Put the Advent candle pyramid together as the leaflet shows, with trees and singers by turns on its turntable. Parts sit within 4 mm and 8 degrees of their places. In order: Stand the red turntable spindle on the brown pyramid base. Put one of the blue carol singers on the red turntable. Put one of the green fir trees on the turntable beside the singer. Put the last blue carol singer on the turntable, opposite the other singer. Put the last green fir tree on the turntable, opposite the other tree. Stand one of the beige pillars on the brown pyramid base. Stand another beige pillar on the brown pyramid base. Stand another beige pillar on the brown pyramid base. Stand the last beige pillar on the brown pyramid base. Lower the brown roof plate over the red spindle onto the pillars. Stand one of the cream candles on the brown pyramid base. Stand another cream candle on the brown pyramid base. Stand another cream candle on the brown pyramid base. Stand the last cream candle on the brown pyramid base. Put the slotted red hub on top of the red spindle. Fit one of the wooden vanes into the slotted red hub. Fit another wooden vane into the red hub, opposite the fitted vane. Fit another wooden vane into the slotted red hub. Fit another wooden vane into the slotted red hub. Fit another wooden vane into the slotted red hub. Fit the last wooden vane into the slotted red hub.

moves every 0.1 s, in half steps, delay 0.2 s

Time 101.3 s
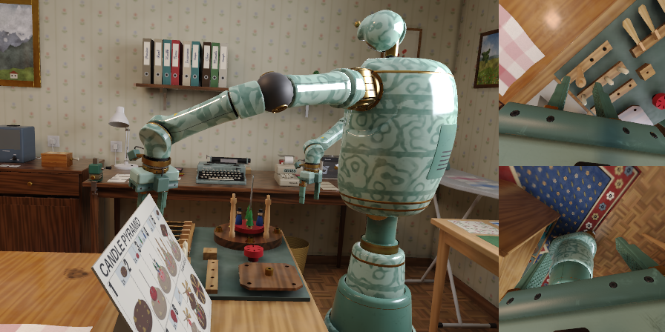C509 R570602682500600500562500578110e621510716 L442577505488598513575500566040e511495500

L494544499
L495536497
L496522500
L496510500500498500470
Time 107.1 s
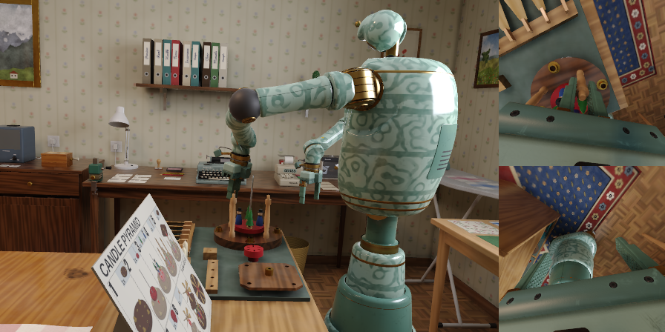C509 R570602682500600500562500578110e621510716 L489584607485598510555500583019e496503538

L496508500
L496506500498500499513
hold
hold
hold
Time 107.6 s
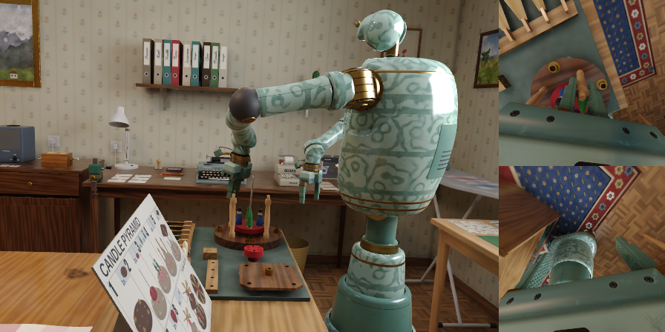C509 R570602683500600500562500578110e621510716 L489584607485598510555500583032e496503538

L497500503
L497484503
L497464503
L497446501
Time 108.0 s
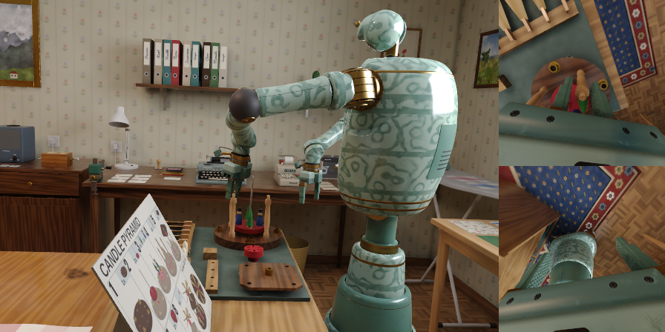C509 R570602683500600500562500578110e621510716 L489582607485598510555500583032e495502538

L496434498
L494420489
L490412478
L487426465
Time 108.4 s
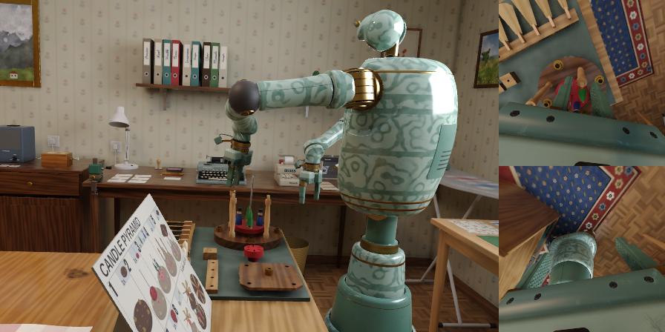C509 R570602683500600500562500578110e621510716 L489570607485598510555500583032e495498535

L482448452500498500500
L471468429500486500500
L461486407500470500500
L456496396501456503500
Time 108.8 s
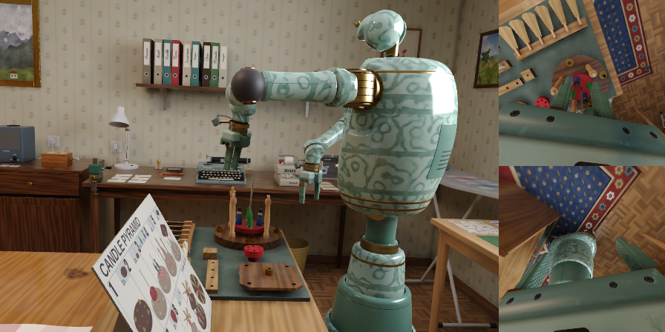C509 R570602683500600500562500578110e621510716 L487555598484598510554500584032e497490525

L451500391500448504500
L447504390500442504500
L448508388499438506503
L448510388499434506500
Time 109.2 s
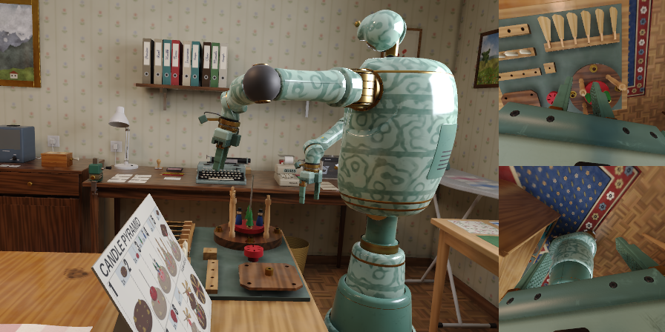C509 R570602682500600500562500578110e621510716 L476554572479598504517500598032e507489505

L447512385499432506500
L448516388497432507500
L450520389495432506504
L451524387496430505500
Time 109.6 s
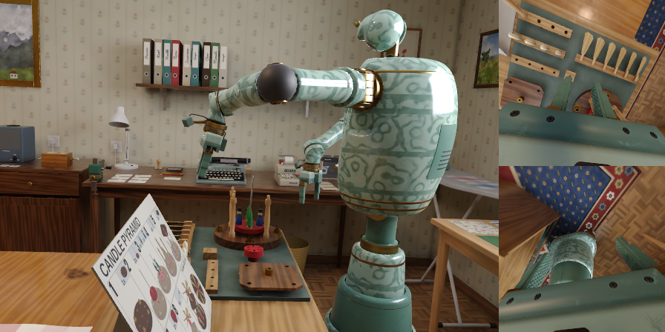C509 R570602682500600500562500578110e621510716 L465556547475597492468499595035e515489496

L453526388496432505500
L455530391495436506500
L456534390495440506500
L455538391494444504500
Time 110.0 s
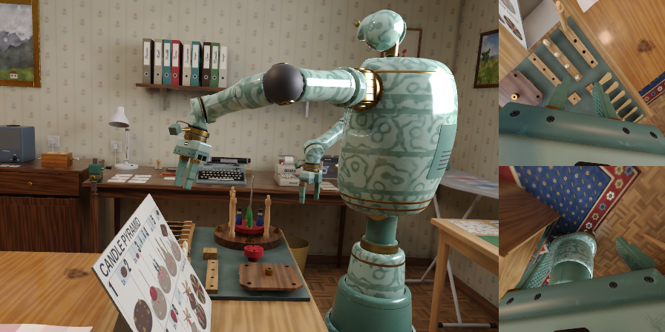C509 R570602682500600500562500578110e621510716 L456561523480595478426500567039e517489494

L457540392495448502500
L459540402497464503500
L463540413497478503500
L472534436
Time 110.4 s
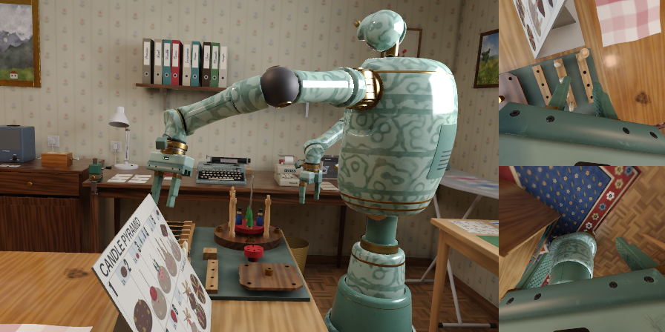C509 R570602682500600500562500578110e621510716 L447569500488594469407500536039e514491497

L479526459
L486514483
hold
L495504502
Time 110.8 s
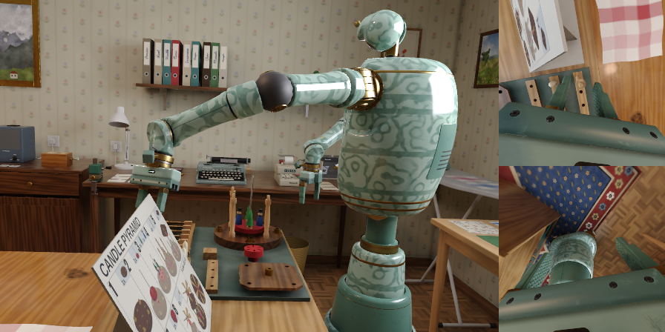C509 R570602682500600500562500578110e621510716 L443574490489594468405500532039e512494500

hold
L496506500
L496520500
L497536503500500500493
